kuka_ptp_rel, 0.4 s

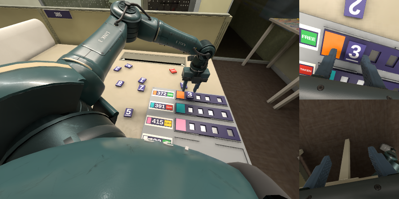R joints 94 45 -96 76 -87 88 -91, 551 -296 110, 0 -1 -100, -85 -53 0, 72. L joints 103 29 -118 82 -75 70 82, 534 171 64, 0 0 -100, 58 -82 0, 47. Torso joints 287. Base. Head 42 49. Camera 87 52 461, 48 44 -76, 67 -74 0

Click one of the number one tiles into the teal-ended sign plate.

R: PTP_REL {A1 -0.05, A2 -0.02, A3 -0.01, A4 -0.08, A5 0.00, A6 -0.04, A7 -0.06}
L: PTP_REL {A1 5.08, A2 9.95, A3 -4.44, A4 5.96, A5 0.59, A6 -0.39, A7 10.30}
L: GRIP(60.0)
